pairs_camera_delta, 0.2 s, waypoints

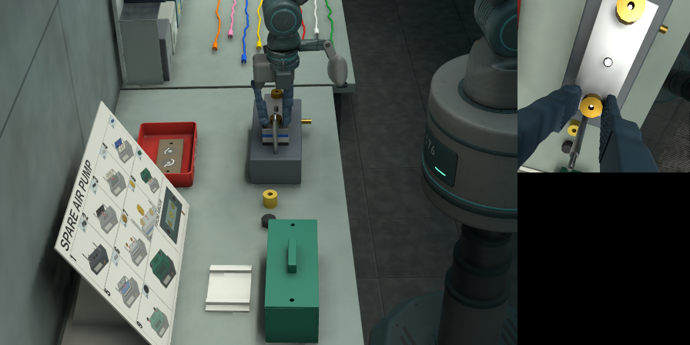R 51 -115 1833, 2 80 60, 100 -4 2, 29. Camera 1146, -2 -80 -60

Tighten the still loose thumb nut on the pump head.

position x=-1 y=-2 z=+4 rotation rx=+0.1 ry=-13.0 rz=-10.1
